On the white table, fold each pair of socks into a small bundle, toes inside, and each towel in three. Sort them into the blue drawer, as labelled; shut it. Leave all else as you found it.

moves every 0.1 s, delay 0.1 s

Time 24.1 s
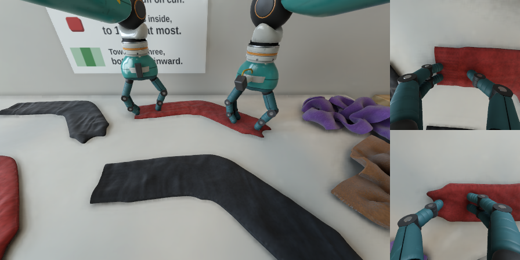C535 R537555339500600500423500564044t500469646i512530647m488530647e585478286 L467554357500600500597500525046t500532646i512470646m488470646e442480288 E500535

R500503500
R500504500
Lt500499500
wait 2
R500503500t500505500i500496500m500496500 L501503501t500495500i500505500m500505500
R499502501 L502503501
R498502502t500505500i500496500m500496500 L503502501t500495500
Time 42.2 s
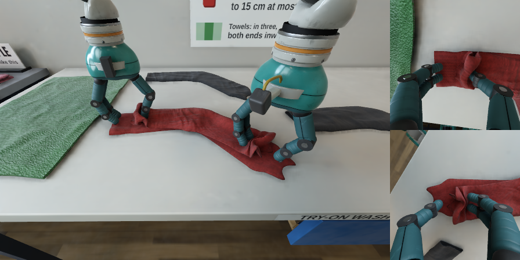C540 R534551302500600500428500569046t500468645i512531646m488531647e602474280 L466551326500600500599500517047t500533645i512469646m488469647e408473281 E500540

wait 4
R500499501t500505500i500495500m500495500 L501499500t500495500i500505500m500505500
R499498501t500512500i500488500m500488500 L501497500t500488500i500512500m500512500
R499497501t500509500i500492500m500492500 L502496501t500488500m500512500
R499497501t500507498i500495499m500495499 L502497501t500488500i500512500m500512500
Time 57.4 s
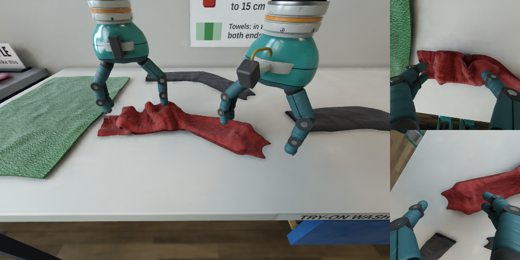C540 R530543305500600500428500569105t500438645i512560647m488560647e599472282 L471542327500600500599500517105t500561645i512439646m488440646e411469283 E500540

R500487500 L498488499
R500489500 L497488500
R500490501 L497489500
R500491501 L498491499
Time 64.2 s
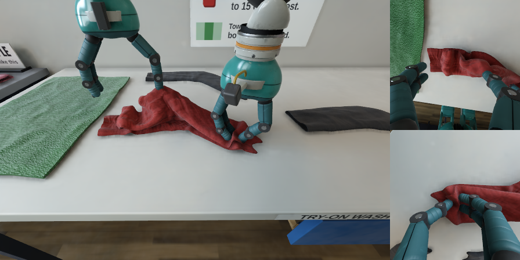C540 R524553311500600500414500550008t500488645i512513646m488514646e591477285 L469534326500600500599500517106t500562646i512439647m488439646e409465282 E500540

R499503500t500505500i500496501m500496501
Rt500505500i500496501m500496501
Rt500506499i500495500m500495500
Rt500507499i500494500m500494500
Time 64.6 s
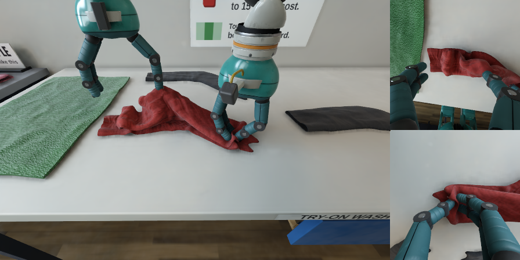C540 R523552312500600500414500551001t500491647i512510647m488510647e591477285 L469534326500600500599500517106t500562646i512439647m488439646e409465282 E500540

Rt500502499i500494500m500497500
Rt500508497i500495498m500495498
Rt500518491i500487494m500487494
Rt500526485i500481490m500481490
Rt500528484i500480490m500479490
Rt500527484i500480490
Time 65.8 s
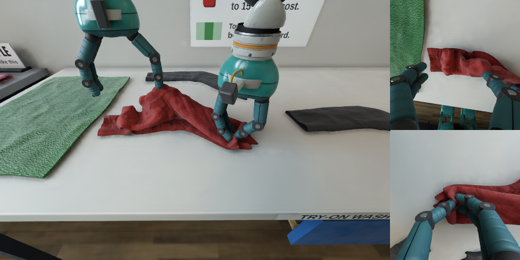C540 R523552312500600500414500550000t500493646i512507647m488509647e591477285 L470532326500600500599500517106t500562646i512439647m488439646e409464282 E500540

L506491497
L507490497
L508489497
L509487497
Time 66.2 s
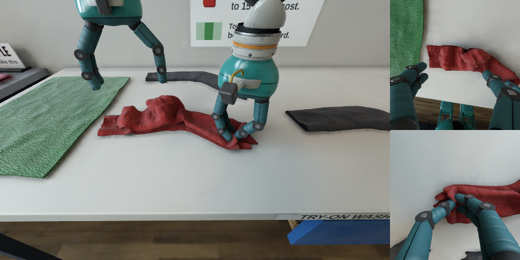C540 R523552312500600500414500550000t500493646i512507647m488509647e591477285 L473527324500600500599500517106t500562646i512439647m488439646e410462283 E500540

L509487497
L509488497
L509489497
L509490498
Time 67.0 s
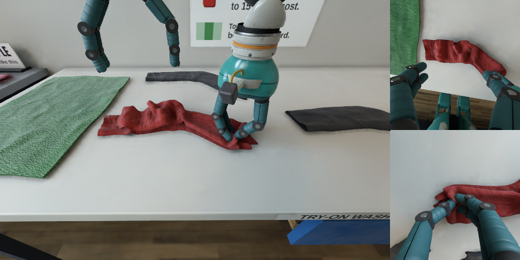C540 R523552312500600500414500550000t500493646i512507647m488509647e590477285 L479519322500600500599500517106t500562646i512439647m488439646e414458285 E500540

hold
L500500500
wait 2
L496503500t500491500i500508500m500509500
L492505501t500487500i500512500m500513500
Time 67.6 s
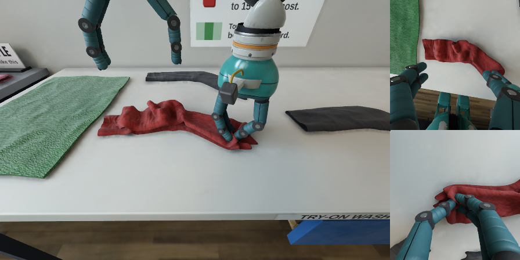C540 R523552312500600500414500550000t500493646i512507647m488509647e590477285 L479519322500600500599500517104t500561646i512440647m488441646e414458284 E500540

L490506501i500512500m500513500
L491506501t500493500i500512500m500513500
L491508501t500496500i500512500m500513500
L489508501500499500500t500496500i500512500m500512500
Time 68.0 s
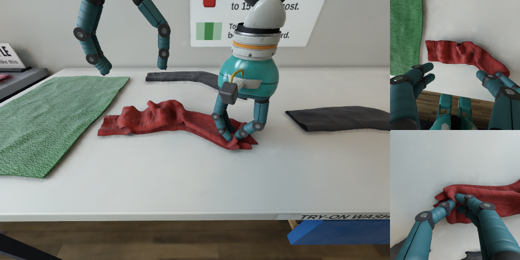C540 R523552312500600500414500550000t500493646i512507647m488509647e590477285 L475522322500600500599500517076t500549646i512455647m488457646e411460283 E500540

L488509501t500494500i500512500m500511500
L488510501t500492500i500505500m500505500
L489511500t500491500i500505500m500505500
L488512500t500489500i500504500
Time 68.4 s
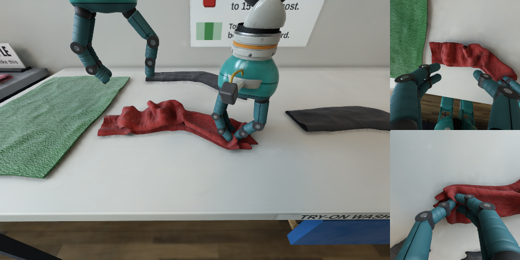C540 R523552312500600500414500550000t500493646i512507647m488509647e590477285 L469527323500600500598500518057t500540646i512465647m488467646e407462282 E500540

L488513501t500498500m500504500
L489514501t500490498i500511498m500510498
L490514501t500498500i500501500m500501500
L491514501t500489498i500506499m500505499
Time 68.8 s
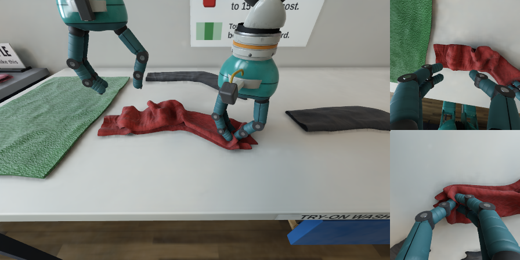C540 R523552312500600500414500550000t500493646i512507647m488509647e591477285 L465532323500600500598500518043t500533645i512472646m488473646e404464280 E500540

L491515500t500500501i500496501m500495501
L493515500
L494515500
L495514500
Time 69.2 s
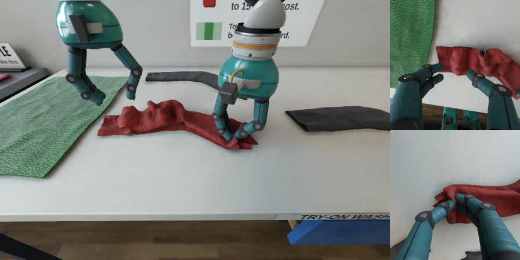C540 R523552312500600500414500550000t500493646i512507647m488509647e590477285 L461539323500600500598500518047t500532646i512469647m488469646e402467279 E500540

L496514500
L497514500
L498513500
L498512501
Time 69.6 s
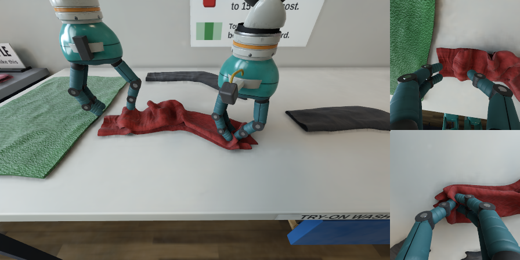C540 R523552312500600500414500550000t500493646i512507647m488509647e591477285 L460544323500600500598500518047t500532646i512469647m488469646e401470278 E500540

L498511501
L499511500
L499510500
L499509500
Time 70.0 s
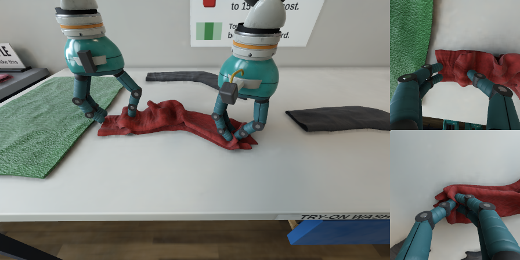C540 R523552312500600500414500550000t500493646i512507647m488509647e591477285 L460549323500600500598500518047t500532646i512469647m488469646e402473278 E500540

L500505500
L500502500
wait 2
L500501500
L500503500
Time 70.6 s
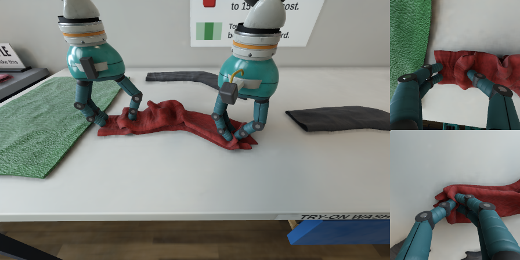C540 R523552312500600500414500550000t500493646i512507647m488509647e591477285 L459551323500600500598500518047t500532646i512469647m488469646e402473278 E500540

L500504500
L500504501
L500503501
L500503500
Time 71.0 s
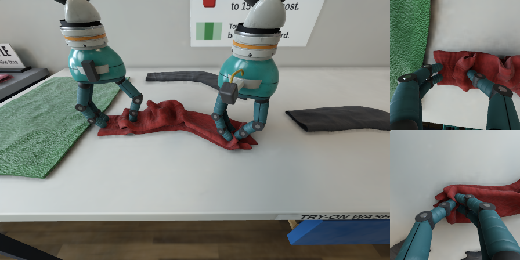C540 R523552312500600500414500550000t500493646i512507647m488509647e590477285 L459552323500600500598500518047t500532646i512469647m488469646e402474278 E500540

L500504500t500501500
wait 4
Lt500502500
hold
hold
Lt500497501i500505500m500505500
L501503500t500496501
Li500505500
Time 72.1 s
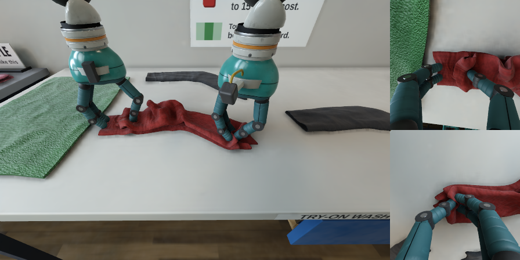C540 R523552312500600500414500550000t500493646i512507647m488509647e590477285 L460552323501600500598499518045t500531645i512470647m488470646e402474278 E500540

L501503500t500495500i500505500m500505500
L500503500500499501500t500495500i500505500m500505500
L500503500t500495500i500505500m500505500
L500503500t500495500i500505500m500505500
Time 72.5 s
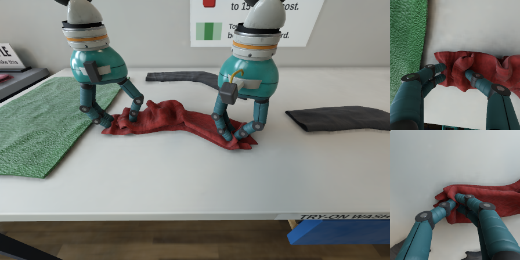C540 R523552312500600500414500550000t500493646i512507647m488509647e590477285 L460552323501600501598499519033t500526645i512477647m488476646e402474278 E500540

L501503500t500495500i500505500m500505500
L501503500i500505500m500505500
Lt500496500i500505500m500505500
L500503500t500496500i500505500m500505500
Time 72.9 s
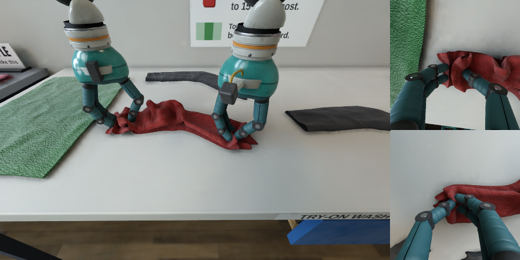C540 R523552312500600500414500550000t500493646i512507647m488509647e590477285 L461552323501600501598499519025t500522645i512481647m488481646e403475279 E500540

L501503500t500496500i500505500m500505500
L501503500t500496500i500505500m500505500
Lt500496500i500506500m500505500
L500503500t500496501i500506500m500505500
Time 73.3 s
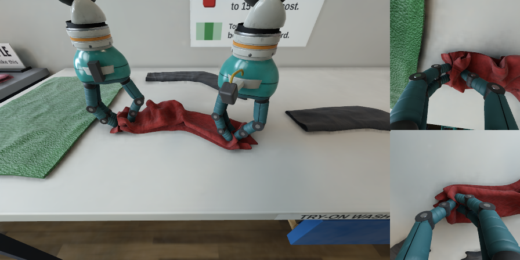C540 R523552312500600500414500550000t500493646i512507647m488509647e590477285 L462552324501600501598499519015t500518645i512486647m488486647e403475279 E500540

L501503500t500496501i500506500m500505500
Lt500496500i500506499m500505500
Lt500495500i500507499m500506500
Lt500499499i500507499m500506499
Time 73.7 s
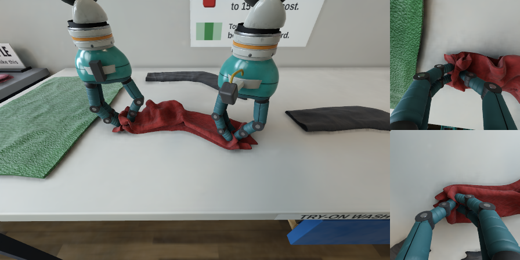C540 R523552312500600500414500550000t500493646i512507647m488509647e590477285 L462552324501600501598499519008t500515646i512491647m488490647e404475279 E500540

Li500507499m500507499
Lt500499499i500508499m500508499
Lt500499500
Lt500497499i500505498m500504498
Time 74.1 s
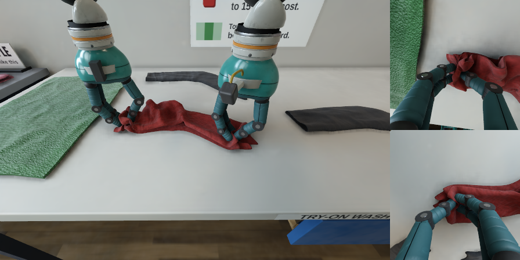C540 R523552312500600500414500551000t500493646i512507647m488509647e590477285 L462552324500600501598500519006t500518646i512495648m488494648e404475279 E500540

Lt500488496i500510495m500509495
Lt500479491i500517491m500516491
Lt500473487i500521488m500520489
hold
hold
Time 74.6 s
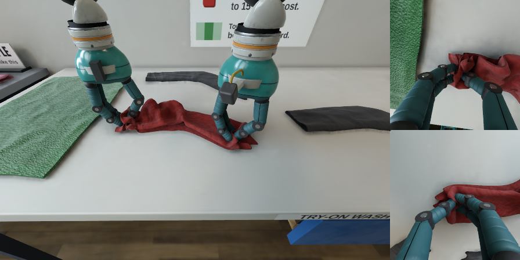C540 R523552312500600500414500550000t500493646i512507647m488509647e590477285 L462552324500600501598499519003t500515645i512496647m488495647e404475279 E500540

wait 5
R502501500 L499501499
R502499500 L499498499
R501497500 L500496500
R500495500 L500495500
R501495499 L500496500
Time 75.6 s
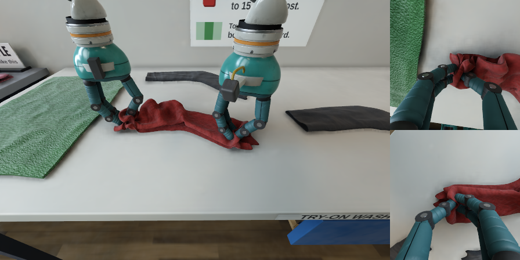C540 R524551311500600500414500551000t500493646i512507647m488508647e591476285 L462550323500600500598500519003t500515645i512496647m488495647e403474279 E500540

R502497499 L500498500
R504498498 L500498500
R506498497 L499498500
R508498497
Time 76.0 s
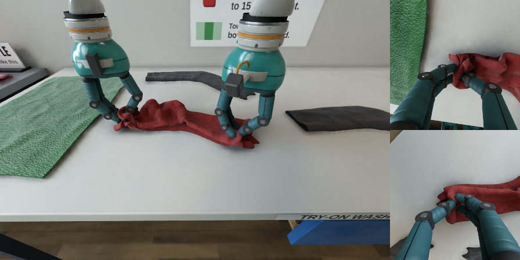C540 R525549311500600500414500551000t500493646i512507647m488508647e593475284 L462549324500600500598500519003t500515645i512496647m488495647e403473279 E500540

R509499496 L499500500
R509499496 L499500500
R509500496 L499500500
R508500497 L499500500
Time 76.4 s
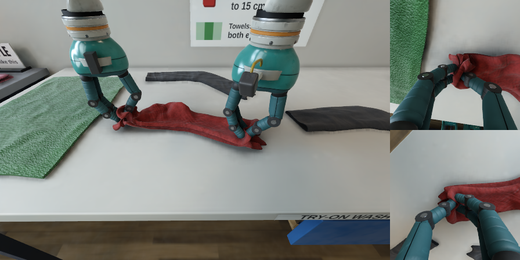C540 R529549309500600500414500551000t500493646i512507647m488508647e597475283 L461548324500600500598500519003t500515645i512496647m488495647e403473279 E500540

R507501497
R504501498 L499501499
hold
R501500500 L499501500
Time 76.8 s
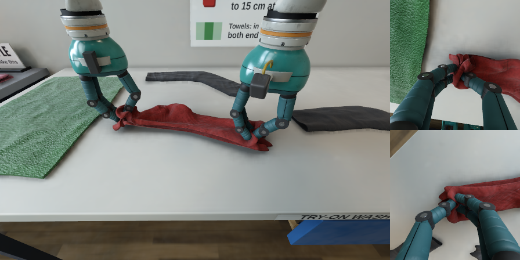C540 R531549308500600500414500551000t500493646i512507647m488508647e598474282 L461548323500600500598500519002t500515645i512496647m488496647e403473279 E500540

hold
hold
hold
R497495501 L500502500500501499500
R495490501500498500500
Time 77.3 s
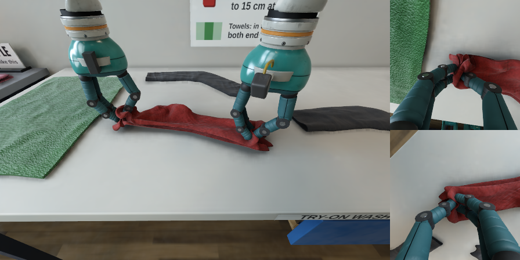C540 R531548308500600499414500551000t500493646i512507647m488508647e598474282 L461549324501600500598499518002t500515645i512496647m488496647e402473279 E500540

R494487502500497500500 L499503500500502499500
R493488502500497500500 L500503500500502498500
R492488503500497500500 L500503500500502498500
R490487503500496499500 L500502500500502498500
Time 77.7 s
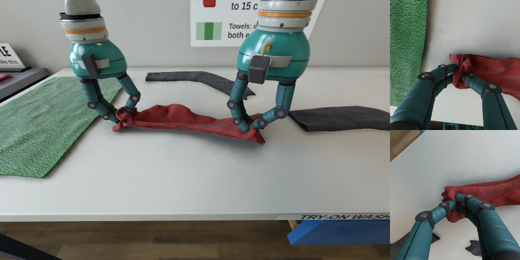C540 R528542309500600500412500547000t500493646i512507647m488508647e596471283 L461550324503600500599497515002t500515645i512496647m488496647e402474278 E500540

R488486504500495498500 L499502499500502497500
R485485505499495496500 L499502499500502496500
R482485506498494495500 L500501500501503495500
R480487507497493494500 L500501500501503495500
